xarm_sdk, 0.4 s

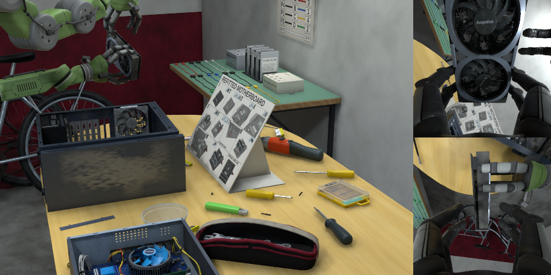R 603 133 423, 5 37 -93, -100 -2 -6, 64, tips 18 -41 147, 18 39 147, -18 40 147, -18 -40 147. L 602 108 309, 100 2 6, -5 -37 93, 89, tips 19 54 148, 18 -51 147, -18 -51 147, -18 54 147. Base. Camera -371 -1730 759, 55 76 -34, 81 -59 -2
right.set_servo_cartesian([602.7, 132.6, 422.8, -176.1, 21.5, -87.4])
right.set_gripper_position(430)
right.move_thumb(18.4, -40.5, 146.9)
right.move_index(18.4, 39.3, 147.0)
right.move_middle(-18.4, 39.9, 146.8)
right.move_ring(-18.4, -39.6, 146.8)
left.set_servo_cartesian([602.1, 107.6, 309.1, 86.4, -21.8, 92.5])
left.set_gripper_position(597)
left.move_thumb(18.6, 54.0, 147.6)
left.move_index(18.4, -50.6, 146.7)
left.move_middle(-18.4, -50.5, 146.9)
left.move_ring(-18.4, 53.8, 146.5)
base.move(0.0, 0.0, 0.0)

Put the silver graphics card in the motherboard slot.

right.set_servo_cartesian([601.3, 129.7, 424.1, -175.9, 21.7, -87.4])
right.set_gripper_position(432)
right.move_thumb(18.4, -40.4, 146.9)
right.move_index(18.4, 39.6, 147.0)
right.move_middle(-18.4, 40.3, 146.8)
right.move_ring(-18.4, -39.9, 146.8)
left.set_servo_cartesian([601.0, 104.7, 311.2, 86.1, -22.2, 92.6])
left.set_gripper_position(497)
left.move_thumb(18.5, 28.0, 146.4)
left.move_index(18.4, -6.9, 138.7)
left.move_middle(-18.4, -7.9, 139.9)
left.move_ring(-18.4, 8.0, 138.6)
base.move(-30.4, -97.0, 8.6)
